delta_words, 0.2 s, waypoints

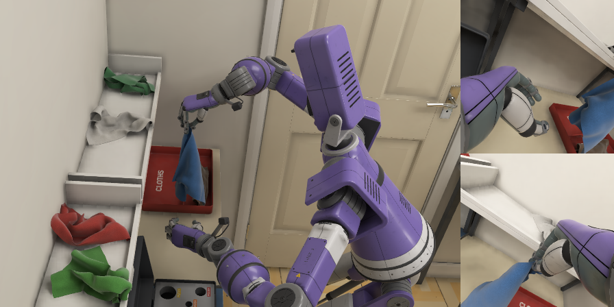R -42 922 1361, -21 98 0, -98 -21 -3, 0, tips 13 44 124, 21 49 125, 2 49 126, -13 46 122. L -27 1129 1172, -2 42 91, 100 0 3, 38, tips 15 -20 124, 21 -73 125, 4 -73 125, -13 -73 122. Base. Camera 1305, 6 59 80, 100 -9 0

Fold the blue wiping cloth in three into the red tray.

R right 0 tipaway 0t507532482i498478489m504488493 L right 0 tipaway 0t500500500m500500500r500500500 B500500500
